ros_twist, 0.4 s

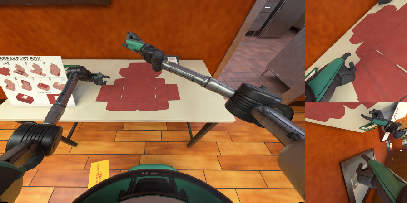R 678 79 1169, 87 6 49, 17 90 -41, 0, tips 27 84 88, 27 143 97, 5 40 64, -10 38 58, -21 38 55. L 627 348 840, -7 0 -100, -99 11 7, 0, tips 26 -84 88, 27 -143 97, 5 -40 64, -10 -38 58, -21 -38 54. Base. Head 0 48. Camera 108 0 1349, 62 0 -79, 0 -100 0

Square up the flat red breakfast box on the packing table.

right_twist: {linear: {x: 0.078, y: -0.220, z: -0.217}, angular: {x: 2.11, y: 1.52, z: -0.95}}
right_gripper: {position: 0.000}
right_thumb: {thumb_x: 0.000, thumb_y: 0.000, thumb_z: 0.000}
right_index: {index_x: 0.000, index_y: 0.000, index_z: 0.000}
right_middle: {middle_x: 0.000, middle_y: 0.000, middle_z: 0.000}
right_ring: {ring_x: 0.000, ring_y: 0.000, ring_z: 0.000}
right_little: {little_x: 0.000, little_y: 0.000, little_z: 0.000}
left_twist: {linear: {x: 0.000, y: 0.001, z: 0.001}, angular: {x: 0.00, y: 0.00, z: 0.00}}
left_gripper: {position: 0.000}
left_thumb: {thumb_x: 0.000, thumb_y: 0.000, thumb_z: 0.000}
left_index: {index_x: 0.000, index_y: 0.000, index_z: 0.000}
left_middle: {middle_x: 0.000, middle_y: 0.000, middle_z: 0.000}
left_ring: {ring_x: 0.000, ring_y: 0.000, ring_z: 0.000}
left_little: {little_x: 0.000, little_y: 0.000, little_z: 0.000}
cmd_vel: {linear: {x: 0.000, y: 0.000}, angular: {z: 0.000}}
head: {pan: 0.00, tilt: 0.00}
